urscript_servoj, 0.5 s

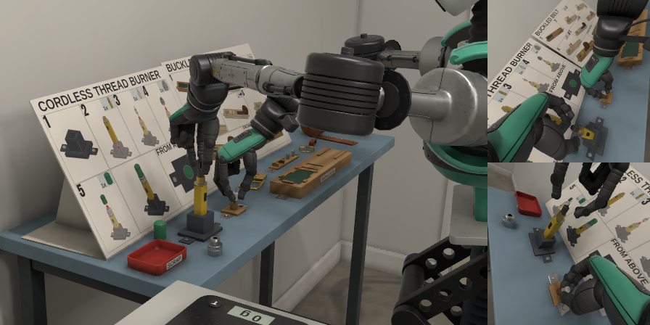R joints 93 34 -97 109 -127 59 -123, 497 8 40, -1 0 -100, 87 49 -1, 3, tips 15 36 124, 24 55 125, 6 54 126, -10 40 59, -21 39 54. L joints 117 56 -109 106 103 -48 -5, 523 138 142, 0 0 -100, -63 78 0, 34, tips 15 -23 124, 24 -71 125, 6 -71 125, -10 -40 66, -22 -40 59. Torso joints 240. Camera 93 1262 530, 28 -91 -31, -95 -31 3
servoj([1.6222, 0.6013, -1.6959, 1.9029, -2.2132, 1.0216, -2.1553]) # right
rq_move(247) # right
set_thumb([0.015, 0.036, 0.124]) # right
set_index([0.024, 0.055, 0.125]) # right
set_middle([0.006, 0.054, 0.126]) # right
set_ring([-0.010, 0.040, 0.059]) # right
set_little([-0.021, 0.039, 0.054]) # right
servoj([2.0425, 0.9843, -1.9001, 1.8455, 1.7988, -0.8363, -0.0906]) # left
rq_move(166) # left
set_thumb([0.015, -0.023, 0.124]) # left
set_index([0.024, -0.071, 0.125]) # left
set_middle([0.006, -0.071, 0.125]) # left
set_ring([-0.010, -0.040, 0.066]) # left
set_little([-0.022, -0.040, 0.059]) # left
set_torso([0.240])

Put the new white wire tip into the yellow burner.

servoj([1.6573, 0.6072, -1.6695, 1.9162, -2.1616, 1.0524, -2.1747]) # right
rq_move(255) # right
set_thumb([0.015, 0.044, 0.122]) # right
set_index([0.023, 0.051, 0.124]) # right
set_middle([0.006, 0.048, 0.123]) # right
set_ring([-0.010, 0.042, 0.056]) # right
set_little([-0.021, 0.040, 0.052]) # right
servoj([2.0455, 0.9822, -1.9378, 1.8520, 1.7862, -0.7995, -0.0866]) # left
set_little([-0.021, -0.039, 0.059]) # left
